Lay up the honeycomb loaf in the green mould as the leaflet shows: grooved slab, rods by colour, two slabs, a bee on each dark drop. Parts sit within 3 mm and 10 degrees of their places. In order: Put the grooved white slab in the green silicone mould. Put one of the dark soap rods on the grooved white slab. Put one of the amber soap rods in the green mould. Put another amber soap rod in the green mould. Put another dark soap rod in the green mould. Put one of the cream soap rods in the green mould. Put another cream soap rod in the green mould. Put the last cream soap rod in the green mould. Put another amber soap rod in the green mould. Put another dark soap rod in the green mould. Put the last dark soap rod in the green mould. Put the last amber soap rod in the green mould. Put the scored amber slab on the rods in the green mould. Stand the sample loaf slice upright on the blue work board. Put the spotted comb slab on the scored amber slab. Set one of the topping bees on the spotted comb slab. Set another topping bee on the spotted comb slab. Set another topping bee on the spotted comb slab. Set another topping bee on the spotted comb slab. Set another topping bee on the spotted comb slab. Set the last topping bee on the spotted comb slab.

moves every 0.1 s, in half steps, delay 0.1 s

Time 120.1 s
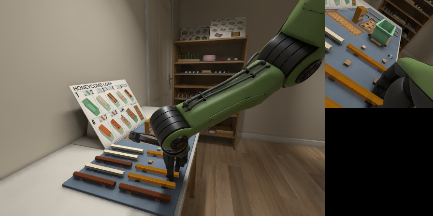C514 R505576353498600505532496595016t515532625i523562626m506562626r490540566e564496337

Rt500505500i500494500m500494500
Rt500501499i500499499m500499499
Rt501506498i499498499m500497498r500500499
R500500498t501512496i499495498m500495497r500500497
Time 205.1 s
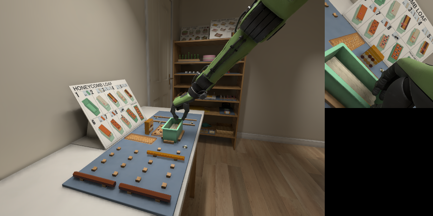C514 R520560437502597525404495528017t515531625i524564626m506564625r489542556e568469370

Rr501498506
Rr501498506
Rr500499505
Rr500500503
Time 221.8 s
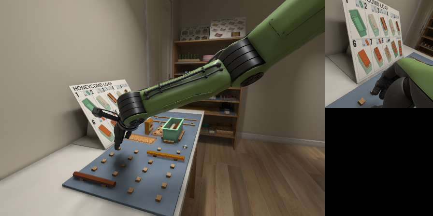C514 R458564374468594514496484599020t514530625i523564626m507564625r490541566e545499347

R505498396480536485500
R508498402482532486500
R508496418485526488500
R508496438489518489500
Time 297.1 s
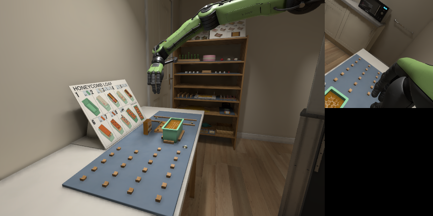C514 R493524431498599485476485404009t515534625i523559626m506559626r490540566e555440455

R502472500e502466502
R502482500e500480500
hold
hold
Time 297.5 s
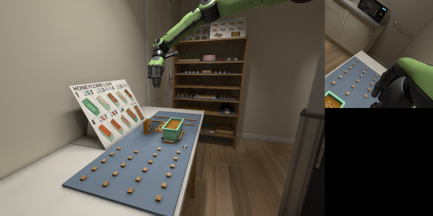C514 R493517431498599486476486404009t515534625i523559626m506559626r490540566e555433456

R498502500500502500500m500499500
R494512499500510504500t500492500i500508500m500508500
R490526499497520508500t500484500i500516500m500516500
R486540498495532511500t500477500i500522500m500522500
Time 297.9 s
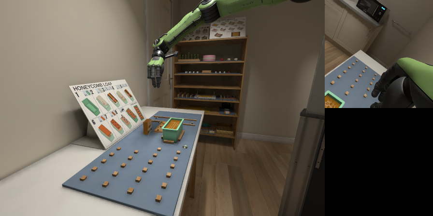C514 R492518431496599486473485405012t515533625i523560626m506560626r490540566e556434456

R480550496494542513500t500478500i500522500m500521500
R478556495494548515500t500486499
R478556495494550515500
R479554493494552513500
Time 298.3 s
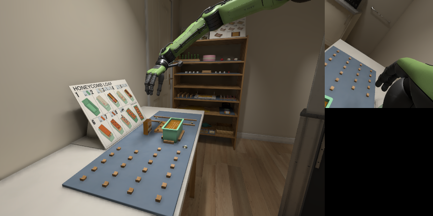C514 R488528430483597485449478417063t515508625i523586626m507586626r490540566e563443462

R481552492497552512500
R481550492497552510500
R481546490497554508500
R483542488497554506500
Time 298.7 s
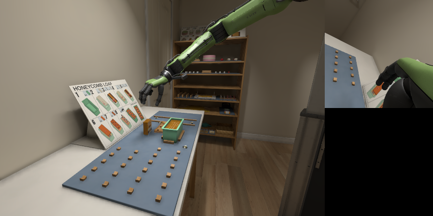C514 R484540429471595490424470442066t515506624i523588626m507587626r490540566e571457464

R483538488500554502500
R486534486500554500500
R486532484500552496500
R488528482499552492500
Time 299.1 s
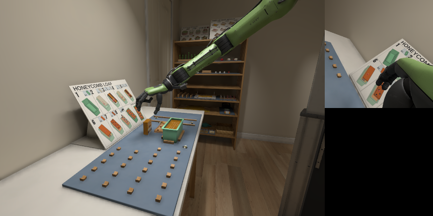C514 R480548427467594501408468477066t515506624i523588626m507587626r490540566e576473459

R488522482499552490500
R492516481500552486500
R496512481500550482500
R498506482500546480500
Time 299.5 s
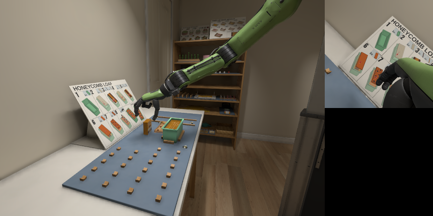C514 R479553423477597512404475514066t515506624i523588626m507587626r490540566e576487446

R502502482500542480500
R506500485500532482500
R505498489500524486500
R505498495
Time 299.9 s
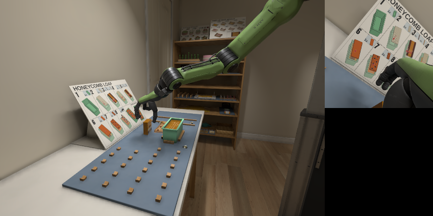C514 R480555419495599516410489542066t515506624i523588626m507587626r490540566e571492433

R502498498500504498500
hold
hold
hold
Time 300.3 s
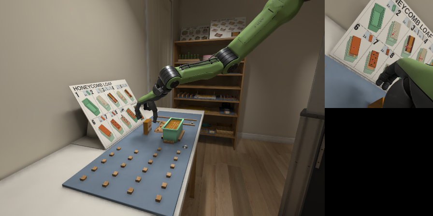C514 R480554419499599516412492547066t515506624i523588626m507587626r490540566e569493430

B500500506
B500500516
B500500528
B500500539
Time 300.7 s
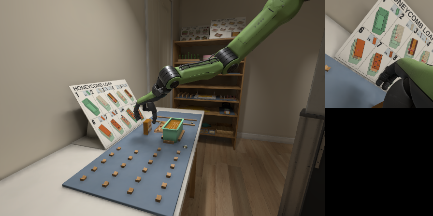C514 R479554414499599516411492544066t515506624i523588626m507587626r490540566e568493428

R499498496 B500500549
B500500557
B500500565
R502500498 B500500571
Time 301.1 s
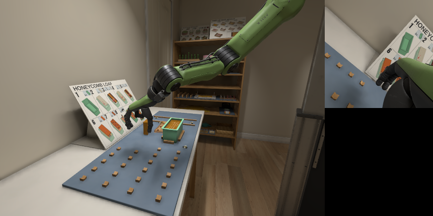C514 R476554386496599516405492531066t515506624i523588626m507587626r490540566e562493415

B500500576
B500500579
B500500581
B500500581
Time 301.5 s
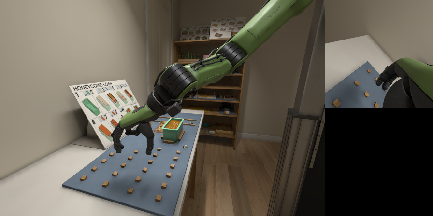C514 R479554344493599514401492508066t515506624i523588626m507587626r490540566e556493393

B500500579
B500500575
B500500569
B500500563
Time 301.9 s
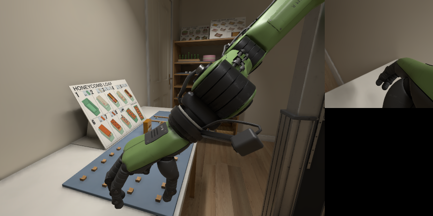C514 R491554304490599513401492485066t515506624i523588626m507587626r490540566e556493369

B500500555
B500500546
R500500502 B500500535
B500500524
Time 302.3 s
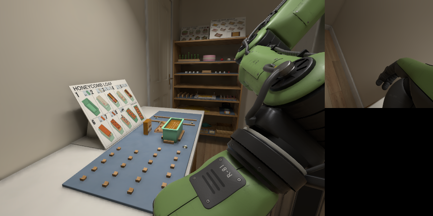C514 R505554279488599511405492470066t515506624i523588626m507587626r490540566e559493352

B500500513
R498500502 B498500501
B490500488
B480501474
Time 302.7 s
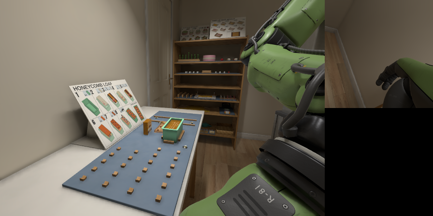C514 R508554275487599511406491468066t515506624i523588626m507587626r490540566e560493347

R499498508 B469501461
B459502451
R501498508 B451503442
B445503433
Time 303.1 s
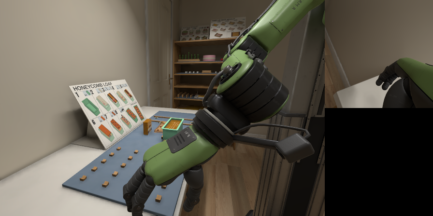C514 R497555309489599512402491479066t515506624i523588626m507587626r490540566e558493370

R502498502 B440504428
B437504424
B436505423
B437504425
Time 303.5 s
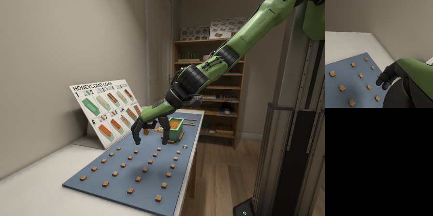C514 R489555372492599514400491501066t515506624i523588626m507587626r490540566e562493417

R502498500 B440504428
B445504434
B451503441
R500498496 B459502453
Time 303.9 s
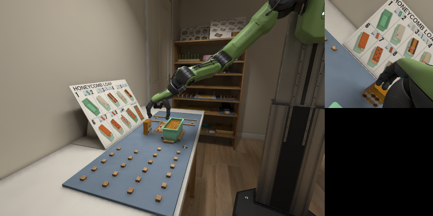C514 R495555433495599515403491522066t515506624i523588626m507587626r490540566e576493463

B469502464
R499500494 B479501474
B490501488
R497500492
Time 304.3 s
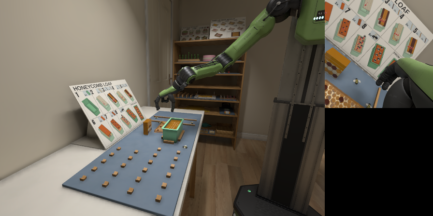C514 R503554461496599515406491532066t515506624i523588626m507587626r490540566e588493487

hold
hold
hold
hold
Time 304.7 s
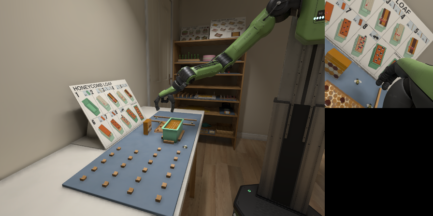C514 R502554460496599516405492531066t515506624i523588626m507587626r490540566e588493486

hold
hold
hold
R496520498496500500500 B500500500
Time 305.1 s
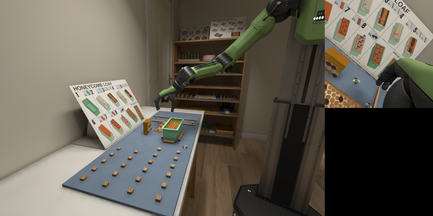C514 R502554460496599516406491532066t515506624i523588626m507587626r490540566e588493486

R494540497494498497500
R495560493490498497500
R495566493490498497500
R499564496490500497500
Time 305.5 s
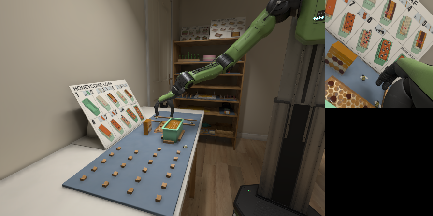C514 R501564459498599511405495531066t515506624i523588626m507587626r490540566e588494482

R500550500492500497500
R502538502
R500526502496500500500
R500520500496500500500
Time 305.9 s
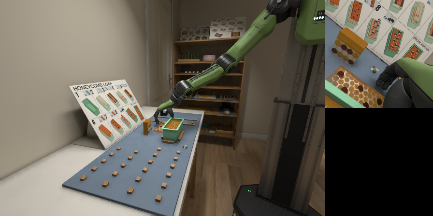C514 R501574459501600506405499531066t515506624i523588626m507587626r490540566e587495475

R500514500
R500506500
hold
hold
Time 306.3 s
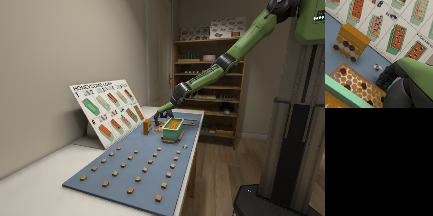C514 R501577459501600505405500531066t515506624i523588626m507587626r490540566e586495473

hold
Rt500507500i500497499m500495499
hold
Rt500506500i500496500m500495500
Rt500499500i500494500m500495500
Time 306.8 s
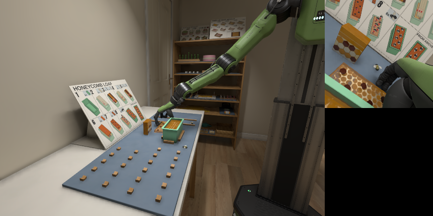C514 R501577459501600505405500531059t515511624i523585625m506584625r490540566e586495473

Rt500499500
Ri500495500m500501500
Ri500495500m500502500
Rt500502500i501500500m500499500
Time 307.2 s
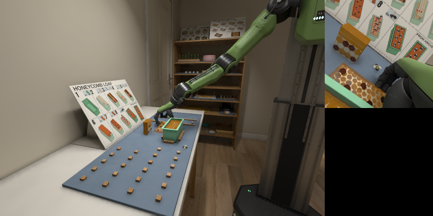C514 R501577459501600505405500531055t515510624i523580625m506581625r490540566e586495473

Rt500509500i500498500m500495500r500500499
Rt501516499i499495500m500492499r500500497
Rt501519498i499491499m500492498
Rt501517498m500492498r500500497
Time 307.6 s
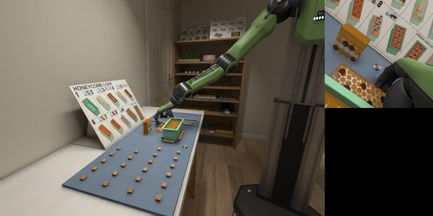C514 R501577459501600505405500531053t515512624i524580625m507580625r490540565e586495473

R502492500502500500500t501518498i499489499m499490498r500500497
R502476500504500500500i499490499r500500497
R500454500506500503500r500500497
R498432498507500505500r500501497
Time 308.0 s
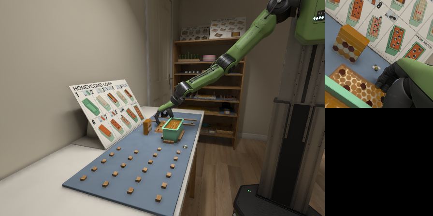C514 R501575459501600506405499531052t515512625i523579626m506579625r490540561e587495475

R501414492512500503500
R502404482512500503500r500501498
R510408465510502499500
R525420443507502491500r500501498
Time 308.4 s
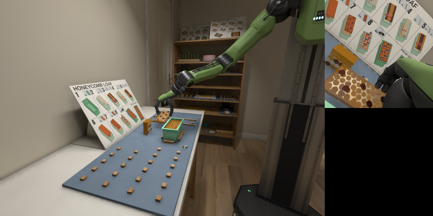C514 R501558458497599513405494531052t515512625i523579626m506579625r490541558e587493483

R539434428506502485500
R545448427504502480500
R544460437502502482500
R536470452500500486500
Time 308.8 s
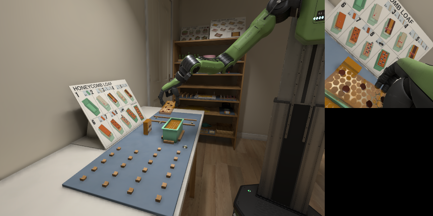C514 R509543445507598518405501532052t515512625i523579626m506579625r490542556e586494478

R524482469501500490500
R510492485
R503498494500500498500
hold
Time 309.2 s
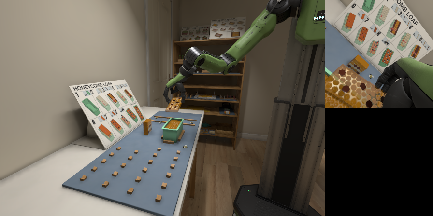C514 R515538439514597518406507532052t515512625i523579626m506579625r490542556e586495473

hold
R500500500
R500502500
R500510500e500510500
R500526500e500528500
R500540498e500542500
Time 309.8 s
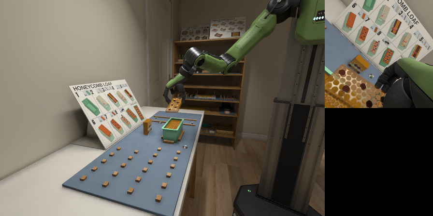C514 R515539439514597518406508532052t515512625i523579626m506579625r490542556e586495473

R500544498e500546500
R500536498e500540500
R500522498e500526500
Re500508500
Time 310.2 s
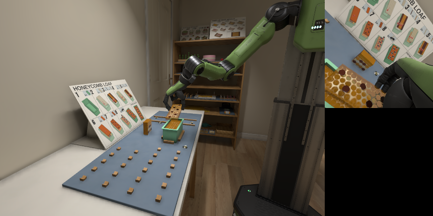C514 R515548439514597518406508532052t515512625i523579626m506579625r490542556e586504473

hold
hold
Rt500519498m501492499r500501499
hold
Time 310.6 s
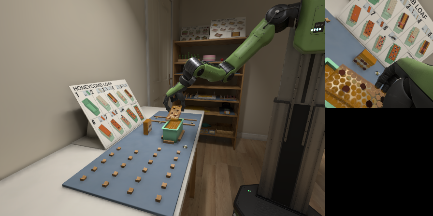C514 R515549438514597518406508532052t515512625i523579626m506579625r490542556e586505473

R500504496498500498500
R498512486497502496500
R497520479495502493500
R496522481495502495500
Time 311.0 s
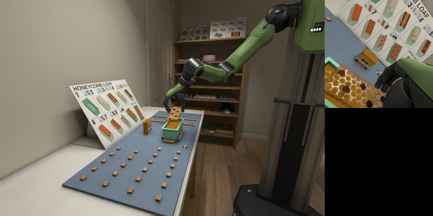C514 R515550437516597518406509533052t514512625i523579626m507580625r490543555e586505471

R498522488496502498500
R499516496
R498510500498500502500
R498506502t502518497m499491498
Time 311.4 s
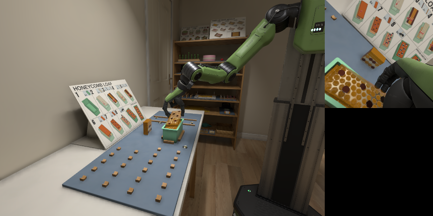C514 R514555434519597515407513534052t514512625i524579626m507580625r490543555e585506467

R496504500
R496504500498500502500
R496502500
R498504500498500504500
